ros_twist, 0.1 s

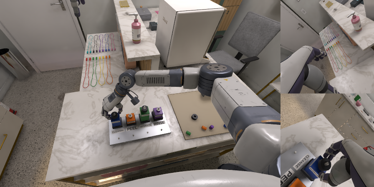R 467 50 124, 0 -1 -100, -26 96 -1, 38, tips 15 20 124, 24 73 125, 6 73 125, -10 40 65, -21 39 59. L 620 80 560, 0 0 -100, -100 0 0, 96, tips 15 12 123, 21 -106 124, 4 -106 125, -13 -107 122, -28 -104 102. Base. Camera 125 -16 688, 62 -13 -77, -20 -98 0

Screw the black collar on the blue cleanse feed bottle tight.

right_twist: {linear: {x: -0.003, y: 0.004, z: 0.001}, angular: {x: -0.01, y: 0.02, z: 2.07}}
right_gripper: {position: 0.038}
right_thumb: {thumb_x: 0.000, thumb_y: 0.000, thumb_z: 0.000}
right_index: {index_x: 0.000, index_y: 0.000, index_z: 0.000}
right_middle: {middle_x: 0.000, middle_y: 0.000, middle_z: 0.000}
right_ring: {ring_x: 0.000, ring_y: 0.000, ring_z: 0.000}
right_little: {little_x: 0.000, little_y: 0.000, little_z: 0.000}
left_twist: {linear: {x: 0.000, y: 0.000, z: 0.000}, angular: {x: 0.00, y: 0.00, z: 0.00}}
left_gripper: {position: 0.096}
left_thumb: {thumb_x: 0.000, thumb_y: 0.000, thumb_z: 0.000}
left_index: {index_x: 0.000, index_y: 0.000, index_z: 0.000}
left_middle: {middle_x: 0.000, middle_y: 0.000, middle_z: 0.000}
left_ring: {ring_x: 0.000, ring_y: 0.000, ring_z: 0.000}
left_little: {little_x: 0.000, little_y: 0.000, little_z: 0.000}
cmd_vel: {linear: {x: 0.000, y: 0.000}, angular: {z: 0.00}}
